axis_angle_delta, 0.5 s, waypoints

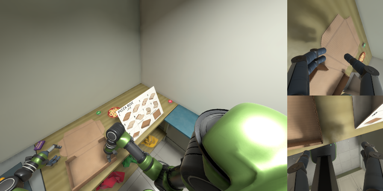R 415 -56 968, 2 -22 -98, 9 -97 22, 126, tips 0 -75 145, 12 74 147, -12 74 147. L 638 288 952, 50 -40 -77, 53 -56 63, 46, tips 0 32 145, 12 -31 146, -12 -31 146. Base. Head -33 41. Camera 103 -45 1699, 63 -41 -66, -54 -84 0

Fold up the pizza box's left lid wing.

right position: 0.9 5.4 -1.0; rotation: -0.95 -0.05 0.30 4.6; thumb: 0.0 0.0 0.0; index: 0.0 0.0 0.0; middle: 0.0 -0.1 -0.1
left position: 2.2 0.8 -3.8; rotation: 0.35 -0.19 0.92 3.1; gripper: 4.6; thumb: 0.0 0.0 0.0; index: 0.0 0.0 0.0; middle: 0.0 0.0 0.0
base: 0.0 0.1 0.0
